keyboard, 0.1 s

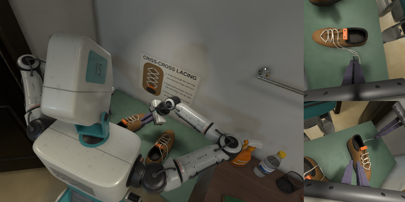R 15 753 614, -52 83 18, -23 -34 91, 12. L -202 783 702, 12 99 -5, -57 3 -82, 4. Base. Camera 924, 6 68 73, 100 -9 0

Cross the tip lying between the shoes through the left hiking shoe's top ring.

R> a1 f1 s2 k6 e9 j4 L> a12 f16 s7 i1 e1 j2 z2
